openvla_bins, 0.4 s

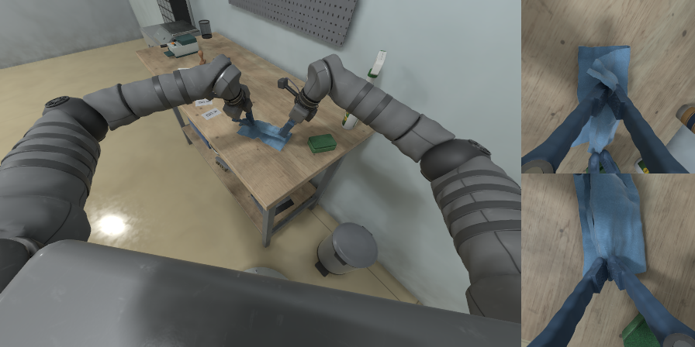R 88 -157 667, -30 36 88, 45 -76 46, 1. L -46 -205 692, 21 17 96, 40 -91 7, 1. Camera 1416, 0 -58 -82

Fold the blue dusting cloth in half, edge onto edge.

128 128 128 128 128 128 0 128 128 128 128 128 128 0
